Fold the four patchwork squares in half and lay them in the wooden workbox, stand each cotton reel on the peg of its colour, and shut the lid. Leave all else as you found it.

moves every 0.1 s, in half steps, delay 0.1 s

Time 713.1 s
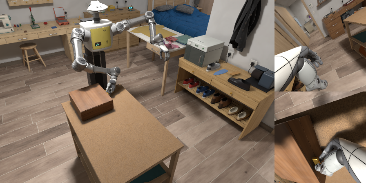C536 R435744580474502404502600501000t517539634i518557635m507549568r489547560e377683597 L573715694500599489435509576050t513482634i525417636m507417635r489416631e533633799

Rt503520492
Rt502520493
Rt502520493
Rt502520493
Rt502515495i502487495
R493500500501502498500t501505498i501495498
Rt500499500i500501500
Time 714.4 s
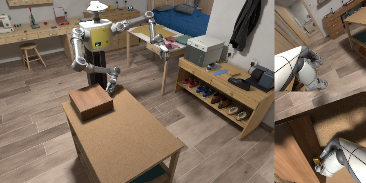C536 R434744580473503404503600502001t516537634i518560636m507549568r489547560e377683597 L573714694500599489435509576050t513482634i525417636m507417635r489416631e533633799

Rt497484500i498517499m500499508r500499506
Rt497482499i499512500m500500505r500499506
Rt498487500i500509501m500501504r500499505
Rt499492500i501508500m500500502r500498504
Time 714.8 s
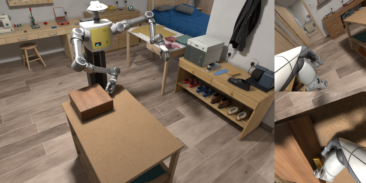C536 R434744580473503404503600502022t514523634i516576635m507547574r489546566e377683597 L573714694500599489435509576050t513482634i525417636m507417635r489416631e533633799

Rt499494500i500509500m499499504r500499503
Rt499493500i500510500
Rt499491500i500511500m500500503
Rt498491500i500510500
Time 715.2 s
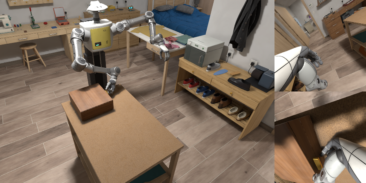C536 R434744580473503404503600502041t512510633i516589635m506547579r489544571e377683597 L573714694500599489435509576050t513482634i525417636m507417635r489416631e533633799

Rt499495500i500506500
Rt500499500
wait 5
R498498503
R499498512
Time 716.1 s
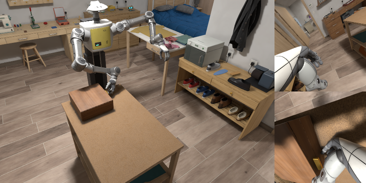C536 R434744580473503404503600502053t511503634i516599635m507547580r489544571e377683597 L573714694500599489435509576050t513482634i525417636m507417635r489416631e533633799

R502498524
R508498537e527498507
R510492547500498500500e538482505
R516472543504496495500e540452496
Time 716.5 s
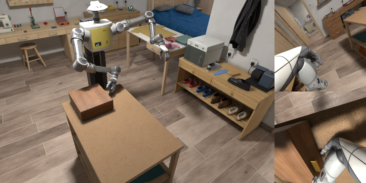C536 R436743586473503404503600502053t511503634i516599635m507547580r489544571e380683598 L573714694500599489435509576050t513482634i525417636m507417635r489416631e533633799

R520452537508494489500e533426489
R517434524510490483500e516406482
R509428514511488481500e498398479
R501426506512488479500e476410478
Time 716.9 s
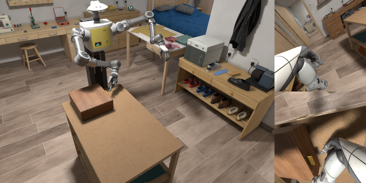C536 R440733592480509402511599507053t511503634i516599635m507547580r489544571e386670596 L573715694500599489435509576050t513482634i525417636m507417635r489416631e533633799

R499424502512490479500
R496424499511490478500
R495422496509488477500
R495424496509488477500
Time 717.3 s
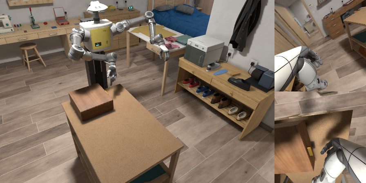C536 R440719593490520402525595517053t511503634i516599635m507547580r489544571e377654592 L573714694500599489435509576050t513482634i525417636m507417635r489416631e533634799

R494426498509488477500
R494428495509488477500e429474493
R495428494508488476500
R493428493508490476500
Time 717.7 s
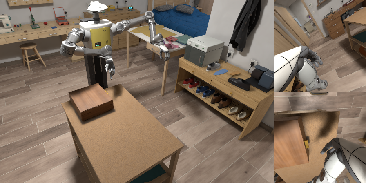C536 R440703592503527404539588527053t511503634i516599635m507547580r489544571e363645589 L573715694500599489435509576050t513482634i525417636m507417635r489416631e533634799

R491430491506490477500
R491438491505490479500
R493448493503492482500
R494460495502494487500
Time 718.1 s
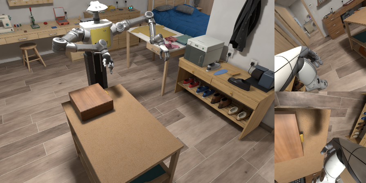C536 R440691591513530406549581533053t511503634i516599635m507547580r489544571e348639590 L573714694500599489435509576050t513482634i525417636m507417635r489416631e533634799

R495470496503496490500
R495484496
hold
hold
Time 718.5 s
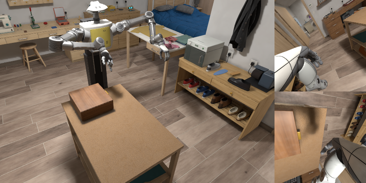C536 R439685590519531407554576536053t511503634i516599635m507547580r489544571e342637591 L573714694500599489435509576050t513482634i525417636m507417635r489416631e533634799

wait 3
R496500499
R494502498
hold
hold
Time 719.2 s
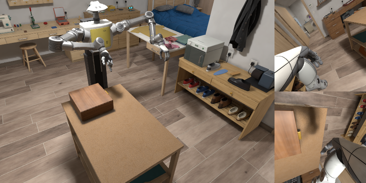C536 R439685589519531407554576536053t511503634i516599635m507547580r489544571e341637591 L573714694500599489435509576050t513482634i525417636m507417635r489416631e533634799

hold
hold
hold
hold
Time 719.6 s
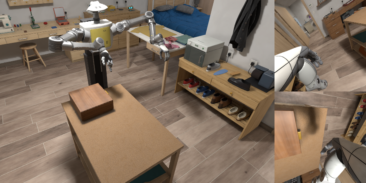C536 R439685589519531407554576536053t511503634i516599635m507547580r489544571e341637591 L573714694500599489435509576050t513482634i525417636m507417635r489416631e533634799

hold
hold
hold
hold
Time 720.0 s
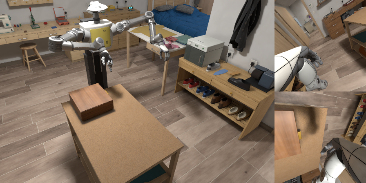C536 R439685589519531407554576536053t511503634i516599635m507547580r489544571e341637591 L573714694500599489435509576050t513482634i525417636m507417635r489416631e533634799

done
